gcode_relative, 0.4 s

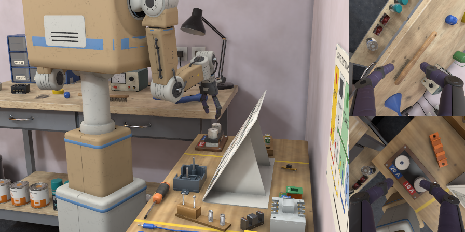R 397 -263 137, 26 1 -97, -42 -90 -12, 50, tips 0 -34 146, 0 33 146. L 344 357 220, 47 33 -82, 34 79 51, 49, tips 0 33 146, 0 -32 147. Base. Camera -1101 -1087 578, 80 54 -26, 56 -83 -2

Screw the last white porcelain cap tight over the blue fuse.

T1 G91 G1 X-30.9 Y-2.2 Z28.3 A0.3 B-8.9 C-0.2 S49.9
T2 G91 G1 X0.0 Y0.0 Z0.0 A0.0 B0.0 C0.0 S49.4
